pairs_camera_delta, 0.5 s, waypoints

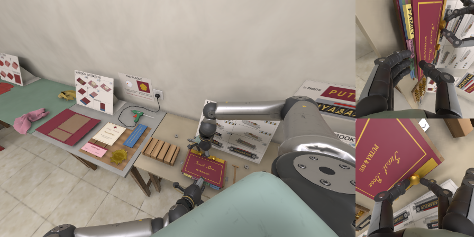R 138 197 739, 0 68 73, -48 -64 60, 20, tips 0 -19 144, 23 102 130, 0 19 147, -23 99 133. L 116 328 639, 49 -7 87, 36 -89 -27, 16, tips 0 18 144, 23 -16 147, 0 -16 147, -23 -16 146. Base. Head -26 46. Camera 756, 0 -69 -72

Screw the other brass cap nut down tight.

R: position x=+0 y=+2 z=+2 rotation rx=-0.3 ry=-41.3 rz=-44.5 grip=+10 thumb thumb_x=+0 thumb_y=-6 thumb_z=+1 index index_x=+0 index_y=+2 index_z=-2 middle middle_x=+0 middle_y=+4 middle_z=+0 ring ring_x=+0 ring_y=+4 ring_z=-4 | L: position x=+0 y=-1 z=+0 rotation rx=+0.1 ry=+0.0 rz=+0.1 grip=+1 thumb thumb_x=+0 thumb_y=+1 thumb_z=+0 index index_x=+0 index_y=+7 index_z=-2 middle middle_x=+0 middle_y=-1 middle_z=+0 ring ring_x=+0 ring_y=+0 ring_z=+0 | base forward=+0 left=+0 turn_left=+0.0 | head pan=+0.1 tilt=+0.0
